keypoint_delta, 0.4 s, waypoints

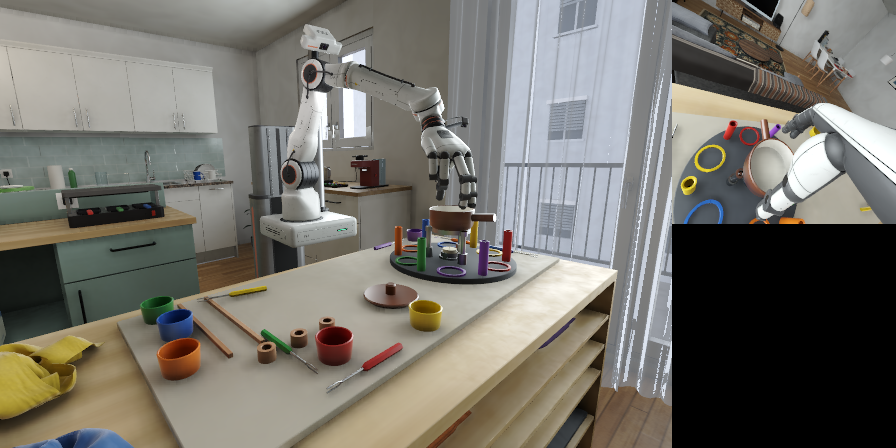R 309 121 905, 1 100 0, 14 -1 -99, 134, tips 22 -11 177, 34 143 178, 9 144 178, -14 57 93, -31 56 83. Base. Camera 315, -1 20 98, 100 3 0

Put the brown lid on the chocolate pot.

R479484477505499473495500527t500515500i500486500m500485500r500500500l501499502 B500500500
